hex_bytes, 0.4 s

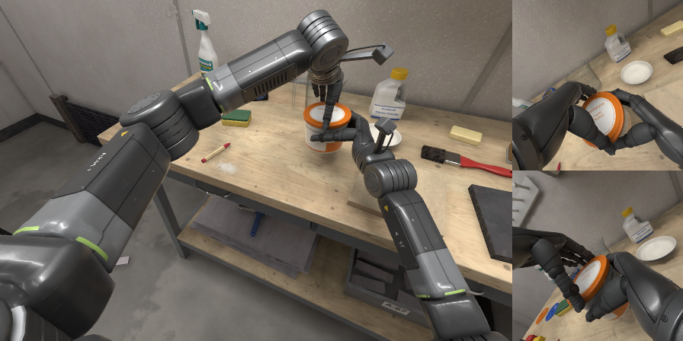R 174 358 545, -72 17 67, 67 -8 74, 96, tips 5 -9 123, 20 108 123, 2 105 125, -13 103 121, -28 101 104. L 177 324 548, 10 100 -1, -35 3 -94, 96, tips 14 17 121, 21 -109 123, 3 -110 124, -13 -107 122, -27 -100 105. Camera 1384, -1 69 72, 100 2 0

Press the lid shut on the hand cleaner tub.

8008008008008008001C37F48027FD80C8057FF8008008008008008008008008008047FE8228008008000008098C27BE8017837D47F67B27E57FA7C77E78037F57FE
